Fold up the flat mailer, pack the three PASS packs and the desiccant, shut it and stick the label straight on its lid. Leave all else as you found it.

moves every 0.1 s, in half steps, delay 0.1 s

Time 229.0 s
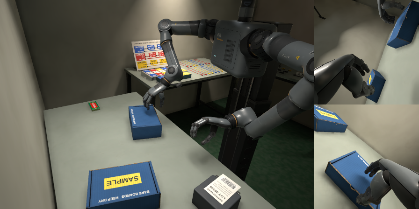C527 R498627495493600502408494460067t517505624i527588625m506588624r484588621e518532578 L551623413440570461580556478040t517482624i526426625m506425625r485425621e619534376

R461484538509456483500 L540504466511482508500
R462484536511458484500e515446519 L540502466513482508500
R462484536511458484500e511452506 L542502466513482508500
R463486539511458484500e507450493 L540504466513482508500
R462486536509458485500e502446476 L538504466513484508500
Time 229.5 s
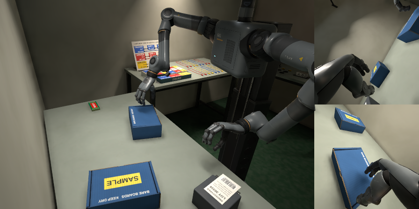C527 R488623506506599513432513428066t517505624i527588625m506588624r484588621e522516585 L562624405442570459577564499040t517482624i526426625m506425625r485425621e623533376

R464492533504458487500e496430440 L537504470511484508500
R471498528502464490500e492420403 L531502475509486508500
R468498521500476500500e495452430 L524502480507490505500
R469496515499480504500e500520522 L519502483506492503500
R479500519500480498500e502560573 L518500487506492503500
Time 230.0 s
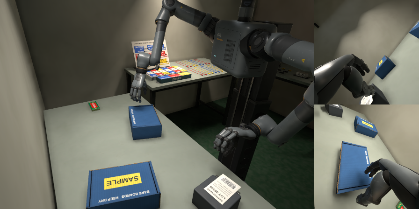C527 R479621513508598518459519411066t517505624i527588625m506588624r484588621e521500570 L570625397442570458572568514040t517482624i526426625m506425625r485425621e625533376

R475500530499474496500e506570574 L522498487507490505500
R464500535496462497500 L530502479509486506500
R455502537496454497500 L538504468511484508500
R452500535496452497500 L541504462513482508500
R452500535494452497500 L540504464513482508500
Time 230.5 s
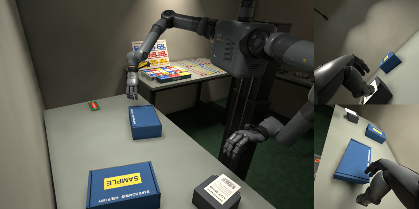C527 R470621522506598518490519402066t517505624i527588625m506588624r484588621e522519586 L578625391443570458566570528040t517482624i526426625m506425625r485425621e627533376

R454502535494454497500 L538502468513484508500
R465502531496464497500 L530502477509488506500
R481500517498480498500 L518500487506492503500
R493500507500492500500 L507500493
L503502496500498500500
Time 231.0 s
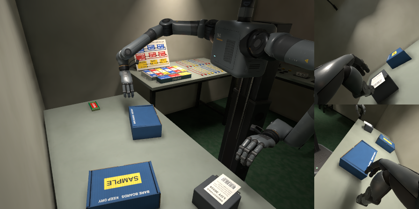C527 R461621528503599516520515403066t517505624i527588625m506588624r484588621e520531583 L586625385444571458558570541040t517482624i526426625m506425625r485425621e629532377

R500500500
L500500502
hold
L498510500495500505500t500495500i499506500m500505500r500505500
L493532495487500518500
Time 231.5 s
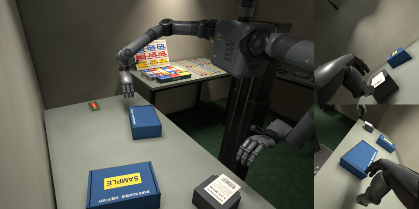C527 R461621529503599516521515403066t517505624i527588625m506588624r484588621e519531583 L586626385444571457557571541040t517482624i526426625m506425625r485425621e629532377

L485550491482498525500t500495500i499506500m500505500r500505500
L478554488481498527500t500495500i499506500m500505500r500505500e499602516
L473542481484498522500t500495500i499506500m500505500r500505500e513574518
L471524477t500495500i499507500m500505500r500506500e512536512
L465512476498498502500t500495500i499507500m500505500r500506500e508508503
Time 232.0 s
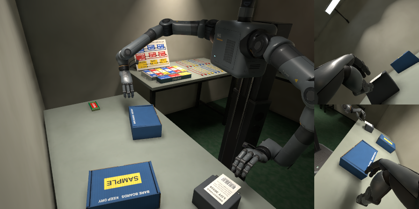C527 R461621528503599516521515403066t517505624i527588625m506588624r484588621e519531583 L581637381432551447541586530022t517474624i525436625m506434625r486434621e628554380

L466508474t500495500i499507500m500505500r500506500e508500501
L473506479t500495500i499507500m500505500r501506500e506500501
L486500490t500495500i499507499m500505500r501506500
Lt500494500m500505500r501506500
Lt500494500m500505500r501506500
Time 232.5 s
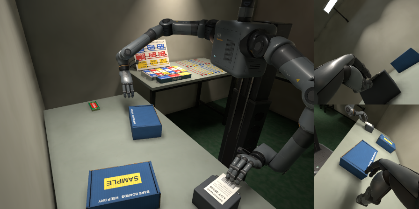C527 R461621528503599516521515403066t517505624i527588625m506588624r484588621e519531583 L574638376432551447541586530005t517466624i524447625m506442625r487444621e630556380

L502500500t500494500m500505500
Lt500496499m500501500r500504499
Lt501490496i499507497m500501498r500504499
Lt502484493i499511495m500503497
Lt502482493i499513495m500504498r500503499
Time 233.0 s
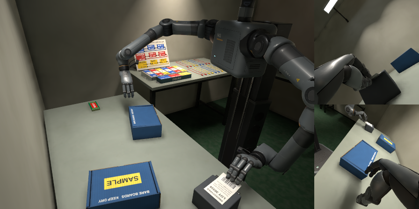C527 R461621529503599516521515403066t517505624i527588625m506588624r484588621e519531583 L574638376432551447541586530000t517462624i524448625m506446624r487449621e630555380

Lt502482493r500504498
hold
hold
L506496503r500503499
L513486510e516490501
L523476518e528482501
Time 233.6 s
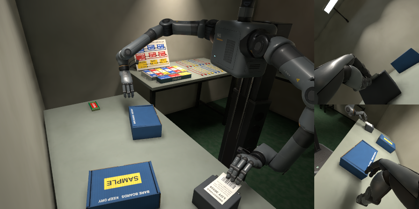C527 R461621529503599516521515403066t517505624i527588625m506588624r484588621e519531583 L574638376432550447541586530000t517461623i524448625m506448623r487450621e630555380

L533468524e530478501
L535462524503500496500e527466498
L533454524510500489500t503485494m500505497e523440494
Re497494495 L527452521515500480500
L522452516520500475500
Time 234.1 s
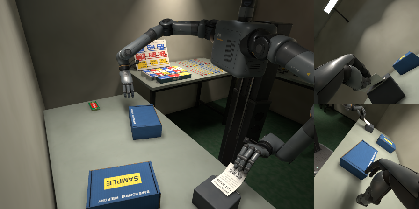C527 R461621528503599516521515403066t517505624i527588625m506588624r484588621e519531583 L582629382435555448544583533000t516459623i524449625m506446624r487453620e637546380

L514454512521500471500
L506454515521502471500
L488456522519506473500
L458464534516512476500
L432472542511518480500
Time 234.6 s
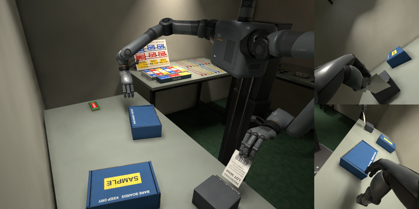C527 R461621528503599516521515403066t517505624i527588625m506588624r484588621e519530583 L585617387452579462564561546000t516459623i524449625m506446624r487453620e634517380

L415480547507520483500
L407486548504522487500
L405488549502522488500
L407486550502522488500t504485495m500506497r500501500
L406486552504524488500
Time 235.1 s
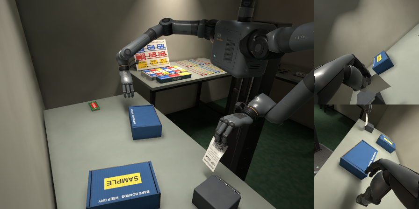C527 R461621529503599516521515403066t517505624i527588625m506588624r484588621e519530583 L562613400459588475580547536000t516459623i524449625m506446624r487453620e631509382

L404486551504524488500
L404486551504522488500
L405486549504522490500
L407488548502522490500
L405488549502522488500
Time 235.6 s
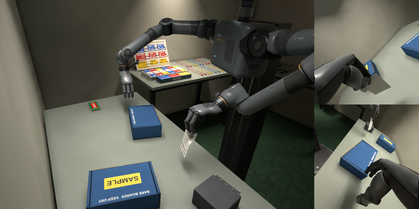C527 R461621529503599516521515403066t517505624i527588625m506588624r484588621e519530583 L537609414466593486591536519000t516460623i524449625m506446624r487453620e628518378

L404486551504522488500
L404486551504522488500e433566491
L404488551502522488500e419558499
L404488551502522488500e414546504
L406488552504520488500e409534511
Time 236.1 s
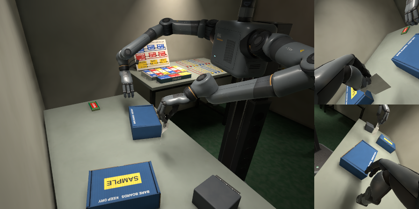C527 R461621528503599516521515403066t517505624i527588625m506588624r484588621e519530583 L511606427475597495597525500000t516460623i524449625m506446624r487453620e613537375

L406488552504522490500e404522519
L406488554502524490500
L421488552501526492500
L450492546505530497500
L477496541506534501500
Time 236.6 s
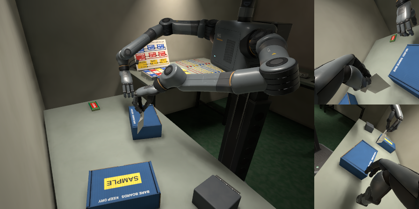C527 R461621529503599516521515403066t517505624i527588625m506588624r484588621e519530583 L486603441485599502597515479000t516460623i524449625m506446624r487453620e587542380

L498500534505536505500t504486494i499512494m500507496r500501500
L509500532507536507500
L511502530507536509500
L513502531507536509500
L513502531507536507500
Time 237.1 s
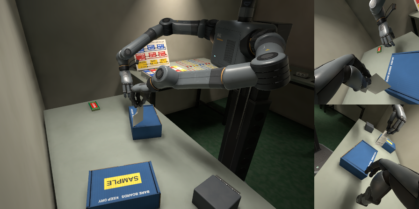C527 R461621528503599516521515403066t517505624i527588625m506588624r484588621e519530583 L485603452483598513583521449000t517460623i524449624m506446623r488454620e583539382

Re498500500 L514502529507534507500e474444510
Re500500500 L512502526505530507500e471444516
Re500502500 L509502522505526507500e478468513
L510506526509528506500e491524505
L513508533513530508500e506576499
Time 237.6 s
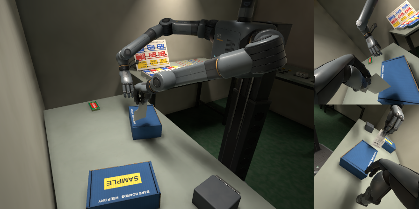C527 R461621529503599516521515403066t517505624i527588625m506588624r484588621e519530583 L487604459481595523563530428000t517460623i524449624m506447623r488454620e577528384

L515510535518530511500e516602501
L509510530524528512500e515600509
L505512529528524513500
L503516531530520513500
L501518531530518513500
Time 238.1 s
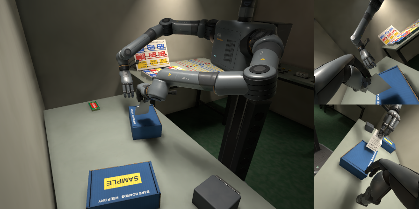C527 R461621528503599516521515403066t517505624i527588625m506588624r484588621e519530583 L490606469481587546539549422000t517460623i524449624m506447623r488454620e580552386

L499518528532516513500
L500518526533516511500
L500518526533514511500
L499518528531514511500
L499518528529514511500e487556565
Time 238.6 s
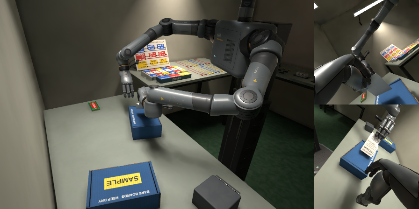C527 R461621528503599516521515403066t517505624i527588625m506588624r484588621e519530583 L489610477480567572521574437000t517460623i524449624m506447623r488454620e581575398

L499512520521510508500e490540551
L500508510512506504500e497522532
L502502502
hold
hold
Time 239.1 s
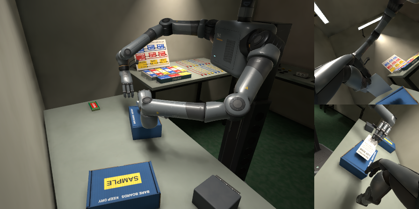C527 R461621529503599516521515403066t517505624i527588625m506588624r484588621e519530583 L489613482483553583511585448000t517460623i524449624m506447623r488454620e578584409

hold
R532508479 L500516500501492492500
R566514458 L502534498503484484500
R581516450 L510538491502486486500
R579516450498500500500e503484507 L510534486501492492500t505486495m500507496
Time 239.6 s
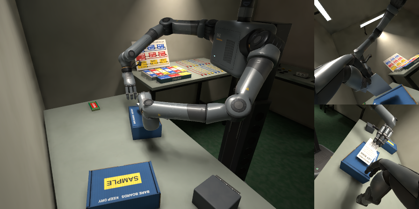C527 R468623524503599516521515403066t517505624i527588625m506588624r484588621e520529585 L489616482481553583519584450000t517460623i524449624m506447623r488454620e581585409

R566526446e497492491 L509534481499496496500
R545532447e488504476 L507536483496498499500
R529536456 L505538483492500499500
R517534472 L506532489488502496500
R510532486 L505520495
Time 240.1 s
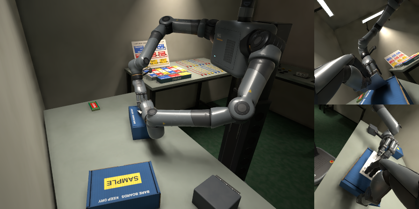C527 R483630511503599516521515403066t517505624i527588625m506588624r484588621e519528582 L492626477480556581525582449000t517460623i524449624m506447623r488454620e583587410

R505526495 L502506498
Li499511495
R499514504 Lt503485495
Rm500503502
hold
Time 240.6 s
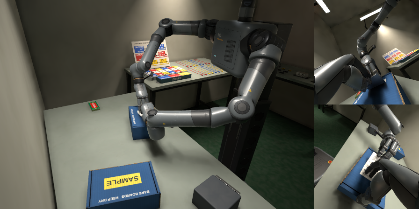C527 R484634508502599514521513403065t517505624i527588625m506586623r484588621e518531580 L493629477481559579525580446000t517461623i524450624m506447623r488454620e583587410

Rm500504503 Lt503488496i499508497m500505497
Rm500505503 Lt501496499i500503499m500502499
Rm500506503 Lt500501500i500499500m500499500r500499500
Rm500507502 Lt500501500i500499500m500499500r500498500
Rm500508502 Lt500502500i500498500m500498500r500497500
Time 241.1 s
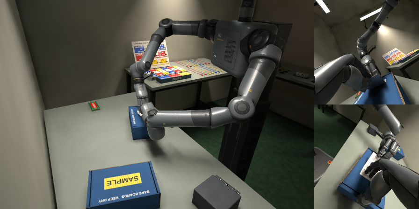C527 R484634508502599513521513403065t517505624i527588625m506585624r484588621e518531580 L493629476481559579525580446000t517463624i524449624m506446623r488454620e583587410

Lt500502500i500497500m500497500r500497500
Rm500509502 Lt500506499i501492500m500494500r499493500
Lt500509499i501488500m500491501r499487501
Rm500510502 Lt501509499r499489500
Rm500510502 Lt501507500i501494501m500496501r499490501
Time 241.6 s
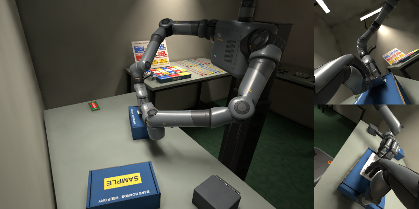C527 R484634508502599513521513403065t517505624i527588625m506586624r484588621e518531580 L493629477481559579525580446016t516471623i525439624m506438623r486443620e583587410

Rm500511502
Lr500496501
Rm500512502 Lt502500500r500498500
Lt502498500
Rm500512502 Lm500499501
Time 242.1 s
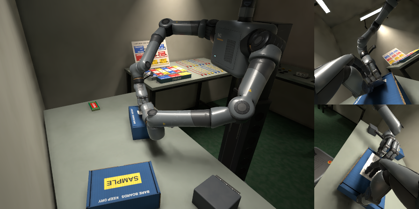C527 R484634508502599513521513403065t517505624i527588625m506586624r484588621e518531580 L493629477481559579525580446024t516476623i525435625m506436624r486435621e583587410

Rm500513502 Lt502497501
L499500496498502500500t501497500
L496498485489508504500
Rm500514502 L493496468482514509500t501498500
L498496439478514509500t501498500e487466469
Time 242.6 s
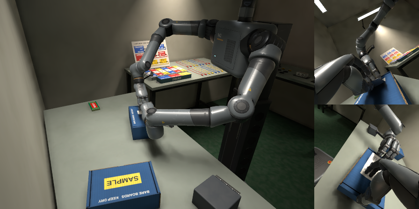C527 R484634508502599513521512403067t517505624i527588625m506590624r484588621e518531581 L493628475483562576521578441022t517473624i525435625m506435625r486435621e582586409

Rm500508502 L508500416477510504500t500498500e501462456
Rm500506502 L516506405478506498500e514466454
Rm500506502 L517514408480502497500t499500500e518474462
Rm500506502 L513544433488500498500e506494489
Rm500505502 L506570463494500499500e489510518
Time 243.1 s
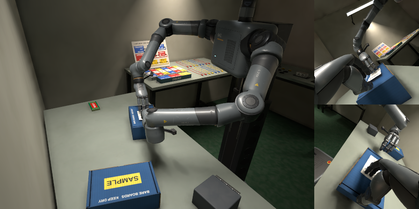C527 R484633508502599513521512403068t517505624i527588625m506591625r484588621e518531581 L497630452486576564516565426020t517471624i525435625m506435625r486435621e583578399

Rm500505501 L499566494e481516529
R501518504m500504501 L494546511498500498500
R503518494m500504501 L496524513
R505516481m500503501
R509516471
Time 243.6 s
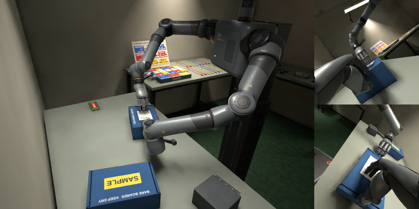C527 R484634506502599513521512403066t517505624i527588625m506587625r484588621e518531580 L497643452487577563516564425019t517471624i525435625m506436625r486435621e580580404

R510514461e488504464 Lm500499500
R511512455m500513502e487502457
R510512453m500515502e488502460 L496504499
R512512451m500515502e489504458 Lm500498500
R512512449m500516502e491506458
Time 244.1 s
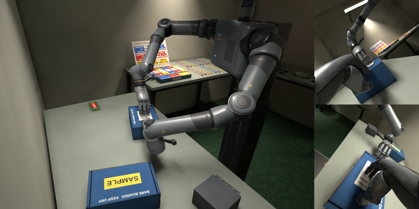C527 R487634496502599514520513403063t517505624i527586625m506583624r484587621e516531573 L497643452487577563516564425019t517471624i525435625m506436624r486435621e580580404

R512512449i500502500m500518502e491508456 Li500499500
R509506455m500517501e493502458 L499498496m500498501
R506474479m500517501 L502474478496494497500
R499440508 L504448462490488496500
R491434545498498500500m500497500 L508442465485482493500m500501500
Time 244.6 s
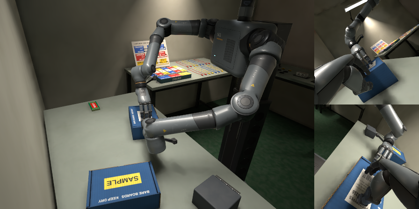C527 R489630486503599515521514403072t517505624i527588625m506600626r484588621e514530565 L497639448486578561520562424021t517471624i525435625m506434625r486435621e582579402

R487454577494500497500m500489499e519478570 L509446479483478491500
R482472594492500497500m500489499 L506452491481476491500
R478480596494500497500m500493499 L501454494481478491500
R478484596494500497500 L497454491481476491500e521434457
R481486594494500499500 L500456488481476491500
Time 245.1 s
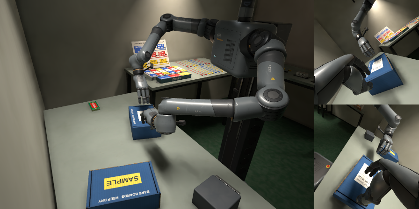C527 R484619508504599510521509403067t517505624i527588625m506589625r484588621e520524583 L498625443482589543540546421020t517471624i525435625m506435625r486435621e595568387

R481484592494500499500e532498554 L504456487481476491500
R481482594492500499500e533494548 L504454488481476491500
R481482594492500497500e532494542 L502454490481476491500
R481486588494500497500 L499458492483476491500
R487492553 L499474496491486494500
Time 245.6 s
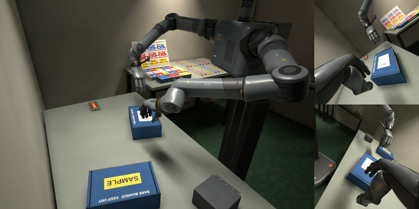C527 R479615533506600503521501402067t517505624i527588625m506588625r484588621e529523599 L499613439483596522561528426020t517471624i525435625m506435625r486435621e597547379

R497498518 L500492498
hold
hold
hold
hold
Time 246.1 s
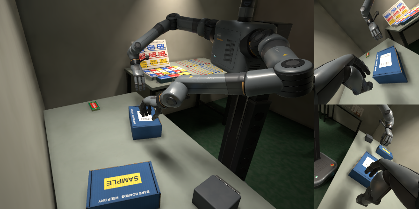C527 R478614537506600502522501402066t517505624i527588625m506588625r484588621e531524601 L499611438484597519564525428020t517471624i525435625m506435625r486435621e597542378

hold
L502500502
hold
hold
hold
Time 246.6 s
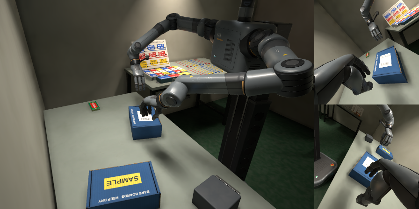C527 R478614537506600502522501402066t517505624i527588625m506588625r484588621e531524601 L499611439484597519564525428020t517471624i525435625m506435625r486435621e598542378

hold
hold
hold
hold
hold
